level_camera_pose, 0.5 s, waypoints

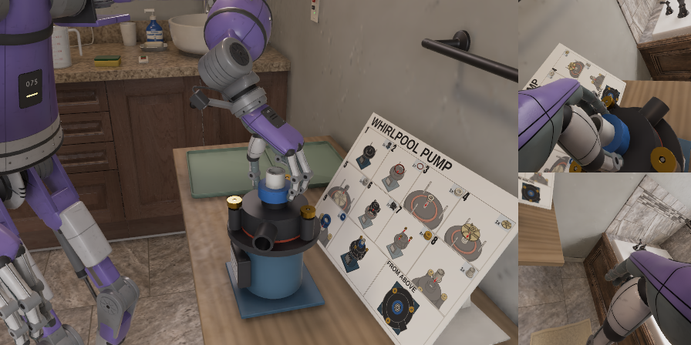R -287 374 400, 0 100 0, 89 0 -45, 96, tips 15 -12 123, 21 106 124, 4 106 125, -13 107 122. L 31 379 692, 0 100 1, -88 0 48, 53, tips 16 -12 124, 24 -80 125, 6 -79 125, -10 -42 58. Base. Camera 596, 0 45 89, 100 -1 0
R428593350500600500589500455096t500500500i500500500m500500500r500500500 L508595423500600501412500548053t500500500i500500500m500500500r500500500 B500500500

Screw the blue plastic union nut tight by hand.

L508595423500600501469499595037t499488499i499505500m500506499r500500499
